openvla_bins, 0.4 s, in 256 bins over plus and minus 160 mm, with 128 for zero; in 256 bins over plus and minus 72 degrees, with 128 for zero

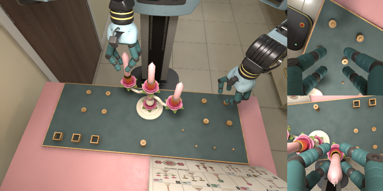R -61 -99 542, -4 73 69, -98 -14 10, 13, tips 18 -14 131, 19 14 131, -19 16 131, -19 -15 131. L 313 -5 633, 1 48 87, 36 81 -45, 26, tips 19 21 131, 19 -21 131, -19 -21 131, -19 21 131. Base. Camera 696, -1 -48 -87

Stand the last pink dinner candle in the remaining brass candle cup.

128 132 135 128 128 128 30 128 128 128 128 128 128 128 127 128 128 129 128 128 128 128 128 128 128 59 128 128 128 128 128 128 128 128 128 128 128 128 128 128 128
